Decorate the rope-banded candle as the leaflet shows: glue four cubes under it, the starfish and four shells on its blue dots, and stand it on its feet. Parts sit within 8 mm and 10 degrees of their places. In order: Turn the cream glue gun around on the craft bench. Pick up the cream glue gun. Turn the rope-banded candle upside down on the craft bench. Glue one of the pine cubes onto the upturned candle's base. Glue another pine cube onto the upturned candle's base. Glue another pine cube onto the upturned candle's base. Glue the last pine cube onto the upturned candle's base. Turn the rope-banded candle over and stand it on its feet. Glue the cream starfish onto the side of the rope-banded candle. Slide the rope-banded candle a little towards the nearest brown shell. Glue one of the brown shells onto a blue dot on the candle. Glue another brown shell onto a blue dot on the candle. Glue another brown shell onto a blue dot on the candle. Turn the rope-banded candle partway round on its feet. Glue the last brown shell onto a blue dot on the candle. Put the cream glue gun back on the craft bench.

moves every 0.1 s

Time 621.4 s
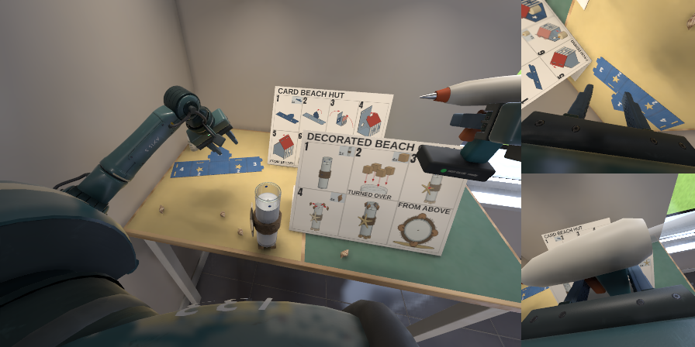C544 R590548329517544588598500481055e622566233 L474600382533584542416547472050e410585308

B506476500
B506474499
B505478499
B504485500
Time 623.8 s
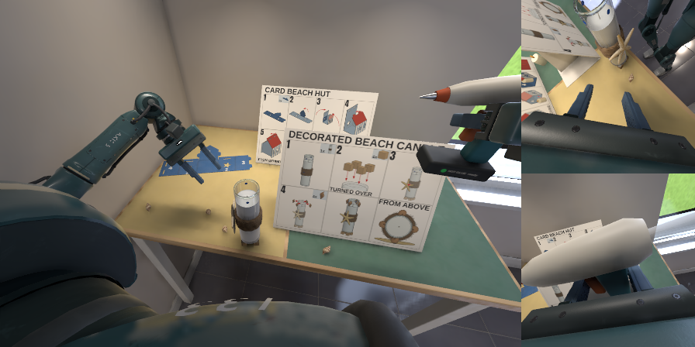C544 R590548329517544588598500481055e622566233 L467603350557578474423541451050e399580302

L516535463479492515500
L511545466483496516500
L507548471488500515500
L502548478493505515500e509506504
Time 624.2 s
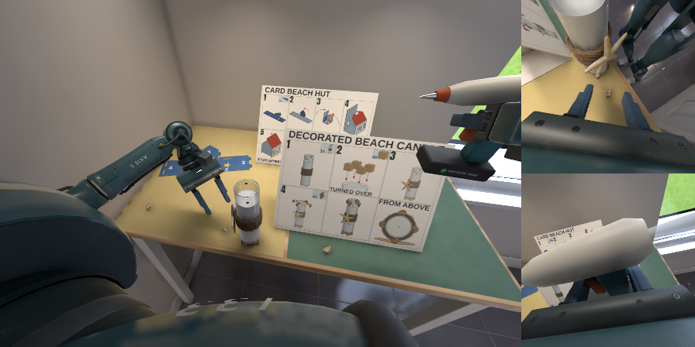C544 R590548329517544588598500481055e622566233 L471621336540581458419510442050e402585301

L498544485497508515500e511504507
L497535493499506510500
L499527498
L499515500
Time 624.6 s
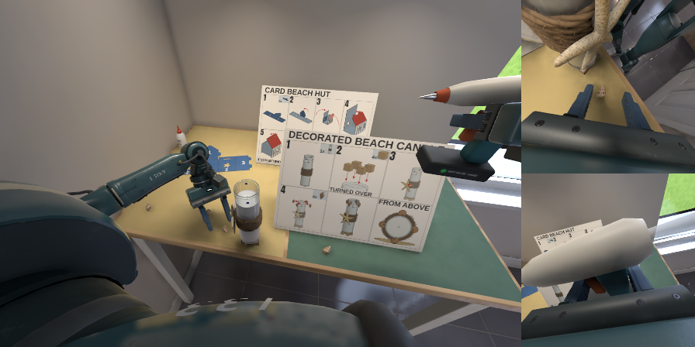C544 R590548329517544588598500481055e622566233 L470635334528585454415499448050e405587302

hold
hold
hold
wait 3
L499500500
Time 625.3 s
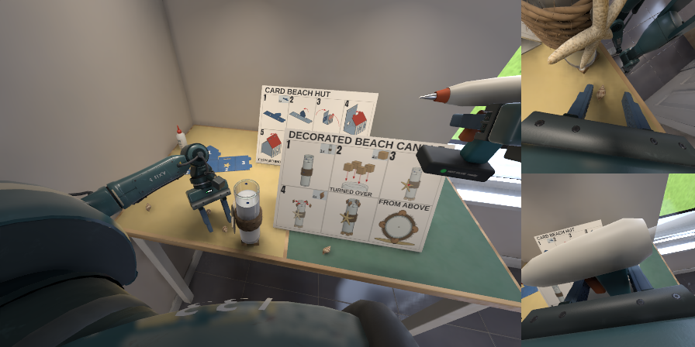C544 R590548329517544588598500481055e622566233 L470636334528585455415500448050e405588302

hold
hold
hold
L505502502500502500500
L510504503501504500500
